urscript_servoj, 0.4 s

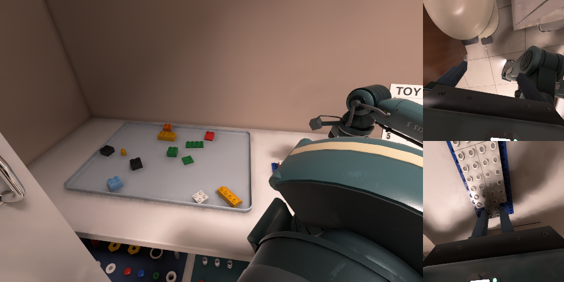R joints 95 141 -92 114 -94 92 -59, 79 -594 824, -1 -2 -100, 53 -85 1, 25. L joints -46 15 -3 125 1 -80 -160, 133 284 527, 0 13 -99, 13 -98 -13, 110. Torso joints 264. Base. Head -50 36. Camera 85 -64 1209, 52 -62 -58, -77 -64 0
servoj([1.6538, 2.4591, -1.6108, 1.9893, -1.6387, 1.6098, -1.0253]) # right
rq_move(198) # right
servoj([-0.7979, 0.2536, -0.0450, 2.1792, 0.0165, -1.3928, -2.8009]) # left
rq_move(0) # left
set_torso([0.264])
set_base([0.000, 0.000, 0.0000])
set_head([-0.8716, 0.6234])

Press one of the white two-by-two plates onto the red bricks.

servoj([1.6430, 2.4571, -1.5999, 1.9947, -1.6286, 1.6164, -1.0187]) # right
rq_move(163) # right
servoj([-0.7995, 0.2541, -0.0438, 2.1858, 0.0176, -1.3971, -2.8011]) # left
set_torso([0.263])
set_head([-0.8701, 0.6241])
